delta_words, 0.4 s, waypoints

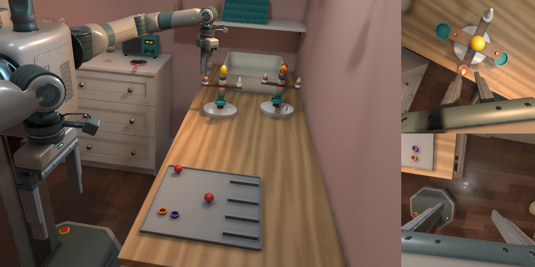R -263 471 533, 0 100 0, -16 0 -99, 128. L 48 492 1545, 1 100 0, 47 0 -88, 35. Base. Camera 698, 2 47 88, 100 -5 0

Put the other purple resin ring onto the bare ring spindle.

R near 1 tipaway 0 L left 17 up 24 near 154 cw 3 B500500500
